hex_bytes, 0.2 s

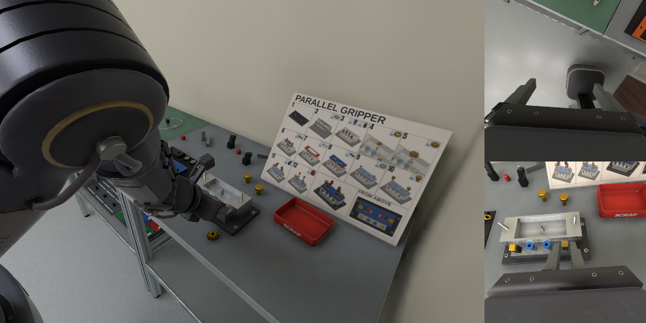R -40 435 472, 46 69 55, 77 0 -64, 18. L -651 264 671, 0 100 0, 91 0 -41, 110. Base. Camera 494, 2 53 85, 100 -4 0

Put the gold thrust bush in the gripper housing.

9207E970975E7288B0D638008027FF800800800000800800800
